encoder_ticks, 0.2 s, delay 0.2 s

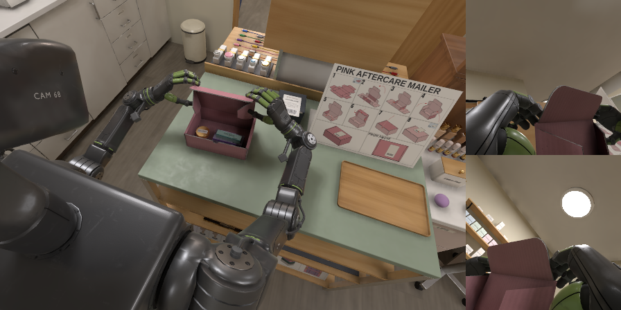R joints 40 16 -11 52 136 -80 -100, 580 -108 1042, 27 95 -17, -4 19 98, 53, tips 18 17 125, 20 87 126, 4 82 125, -12 82 122, -27 83 109. L joints 25 15 -5 79 124 -60 -79, 554 92 1041, 34 -91 -26, -23 19 -96, 68, tips 15 -4 125, 21 -88 125, 4 -87 125, -12 -88 121, -27 -90 109. Torso joints 456. Base. Camera 23 -218 1580, 53 15 -83, 35 -94 5
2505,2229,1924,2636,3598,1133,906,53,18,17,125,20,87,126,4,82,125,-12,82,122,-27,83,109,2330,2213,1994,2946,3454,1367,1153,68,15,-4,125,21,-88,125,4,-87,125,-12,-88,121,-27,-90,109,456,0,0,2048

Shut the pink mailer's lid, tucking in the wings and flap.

2491,2223,1927,2607,3618,1040,749,51,15,13,124,21,79,125,4,79,124,-12,76,122,-27,79,109,2299,2179,2032,2926,3479,1270,980,54,15,-17,124,21,-82,125,4,-84,125,-12,-82,121,-27,-84,109,455,0,0,2048
